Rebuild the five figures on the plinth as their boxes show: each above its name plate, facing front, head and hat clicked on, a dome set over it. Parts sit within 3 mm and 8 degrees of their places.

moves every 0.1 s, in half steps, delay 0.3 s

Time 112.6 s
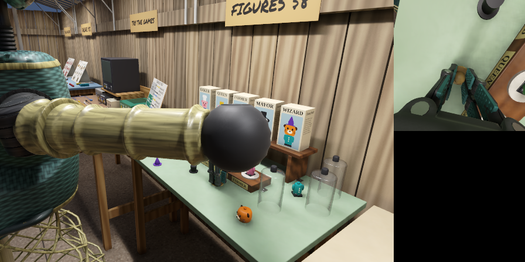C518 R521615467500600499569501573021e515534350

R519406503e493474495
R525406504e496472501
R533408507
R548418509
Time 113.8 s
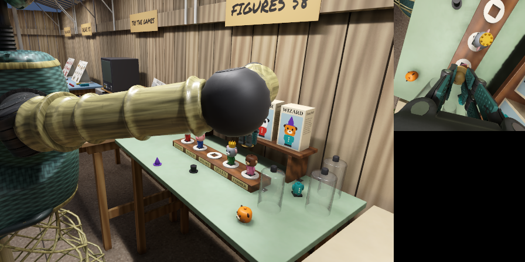C518 R552583471500600499569501572021e516522356

R500504500
hold
hold
hold
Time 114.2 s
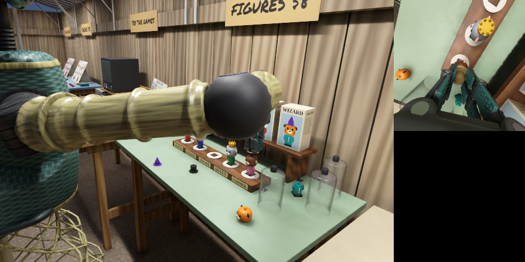C518 R553586471500600499569500573021e517523357

hold
R497510505e502510502
R497520507e505516505
R499520504e503508504
R498514502e500502498
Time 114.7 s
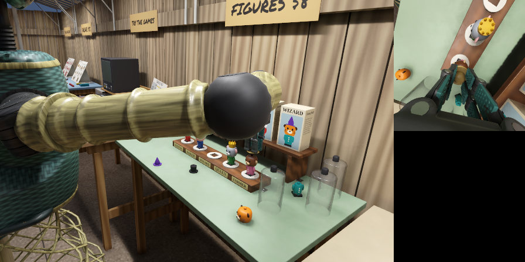C518 R553587471500600499569500573021e517524357

R498514500e502510502
R500518500e502510500
R500514500
hold
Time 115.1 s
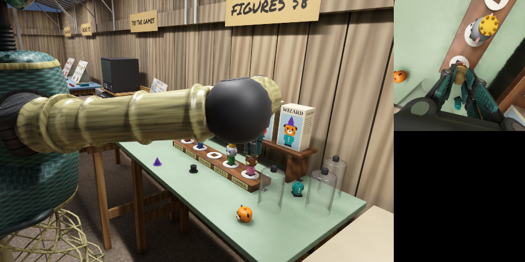C518 R553591472501600499569500573021e517526358

R500504498
R500494500
R500492500
hold
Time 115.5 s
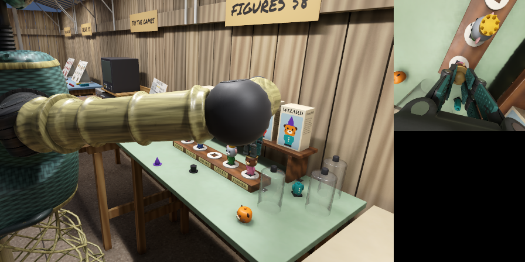C518 R553591472501600500569500573021e517526357

R498496500
hold
hold
hold
